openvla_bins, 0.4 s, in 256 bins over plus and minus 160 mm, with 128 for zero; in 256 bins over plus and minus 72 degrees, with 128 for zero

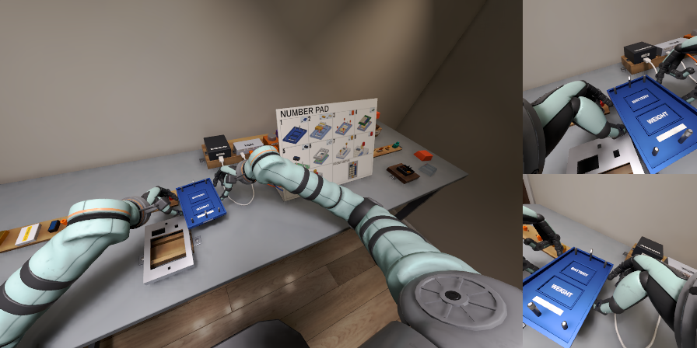R -130 49 532, -50 76 42, -49 -64 58, 29, tips 12 10 104, 13 68 105, 5 37 63. L -234 86 483, 38 43 82, 51 64 -57, 26, tips 12 -13 105, 13 -66 106, 5 -36 63. Base. Camera 489, 8 -70 -71

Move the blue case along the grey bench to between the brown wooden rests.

130 152 103 127 135 134 86 129 128 128 128 128 128 128 128 128 126 148 107 127 134 134 80 129 128 128 128 128 127 128 128 128 128 128 128
